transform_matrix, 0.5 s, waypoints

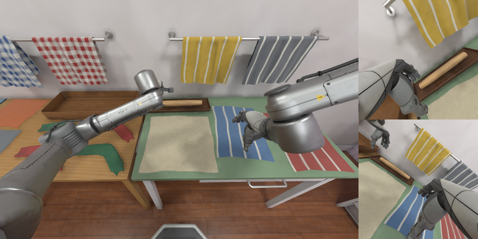R 461 -237 1012, 17 0 -99, 99 0 17, 104, tips 9 -10 133, 25 112 135, 7 113 135, -11 113 131. L 722 104 982, 17 1 -98, -98 -1 -17, 75, tips 11 -6 134, 25 -96 135, 6 -97 135, -11 -98 131. Base. Head 0 46. Camera 136 -1 1427, 69 0 -72, 0 -100 0
right matrix: 0.000 0.985 0.170 0.461 1.000 0.000 0.002 -0.237 0.002 0.170 -0.985 1.012; gripper: 0.104; thumb: 0.009 -0.010 0.133; index: 0.025 0.112 0.135; middle: 0.007 0.113 0.135; ring: -0.011 0.113 0.131
left matrix: 0.009 -0.985 0.174 0.722 -1.000 -0.008 0.007 0.104 -0.005 -0.174 -0.985 0.982; gripper: 0.075; thumb: 0.011 -0.006 0.134; index: 0.025 -0.096 0.135; middle: 0.006 -0.097 0.135; ring: -0.011 -0.098 0.131
base: 0.000 0.000 0.000
head: 0.000 0.799

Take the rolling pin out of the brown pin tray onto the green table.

right matrix: 0.000 0.985 0.170 0.461 1.000 0.000 0.002 -0.238 0.002 0.170 -0.985 1.012
left matrix: 0.023 -0.980 0.198 0.805 -1.000 -0.023 0.006 0.027 -0.002 -0.198 -0.980 0.920; gripper: 0.064; thumb: 0.011 -0.011 0.134; index: 0.025 -0.091 0.135; middle: 0.006 -0.094 0.135; ring: -0.011 -0.094 0.131
